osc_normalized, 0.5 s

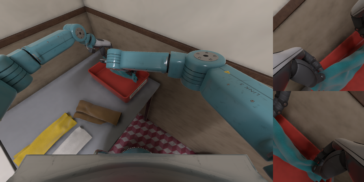R 557 30 99, 7 1 -100, 81 -59 5, 1, tips 14 40 123, 21 55 125, 4 57 124. L 663 168 125, 1 -7 -100, -77 64 -5, 0, tips 16 -42 123, 21 -56 125, 4 -54 124. Base. Head 0 57. Camera 144 0 554, 54 0 -84, 0 -100 0

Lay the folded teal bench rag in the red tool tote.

[-0.022, 0.021, -0.142, 0.000, 0.000, 0.000, 1.00, 0.000, 0.000, 0.000, 0.000, 0.000, 0.000, 0.000, 0.000, 0.000, -0.128, 0.097, -0.149, 0.000, 0.000, 0.000, 1.00, 0.000, 0.000, 0.000, 0.000, 0.000, 0.000, 0.000, 0.000, 0.000, 0.000, 0.000, 0.000, 0.000, 0.000]
